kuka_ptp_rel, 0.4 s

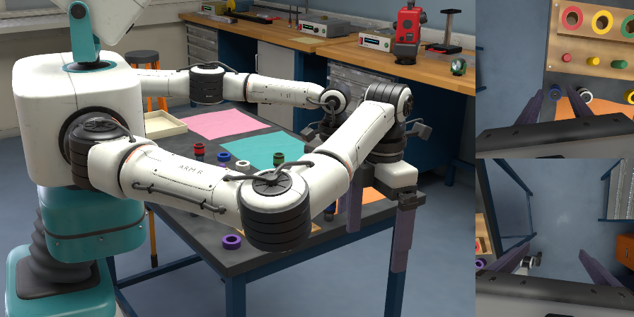R joints 87 59 -74 92 -92 103 -147, 485 -355 115, 0 0 -100, 0 -100 0, 128. L joints 87 -12 -90 29 -92 88 -113, 586 -27 19, 0 0 -100, -44 90 0, 60. Torso joints 353. Base. Camera -26 -1048 628, 32 86 -39, 93 -35 -2

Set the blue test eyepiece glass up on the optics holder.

L: PTP_REL {A1 -0.91, A2 -0.77, A3 -0.36, A4 -1.60, A5 -0.24, A6 -0.87, A7 -0.79}
